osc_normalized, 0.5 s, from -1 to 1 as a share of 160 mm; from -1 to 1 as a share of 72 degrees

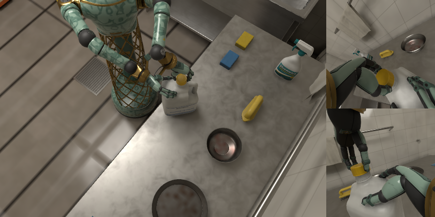R 473 232 1124, -2 89 -45, 99 9 14, 70, tips 23 0 105, 19 79 106, 9 86 105. L 471 272 1183, 0 0 -100, -14 -99 0, 39, tips 13 -13 104, 18 -66 105, 3 -65 105. Camera 994 134 2188, -37 4 -93, 13 99 -1

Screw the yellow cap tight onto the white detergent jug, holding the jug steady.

[-0.002, -0.002, 0.001, 0.000, 0.000, 0.000, -0.37, 0.000, 0.000, 0.000, 0.000, 0.000, 0.000, 0.000, 0.000, 0.000, -0.007, -0.002, -0.047, 0.000, 0.000, 0.000, 0.40, 0.000, 0.000, 0.000, 0.000, 0.000, 0.000, 0.000, 0.000, 0.000]
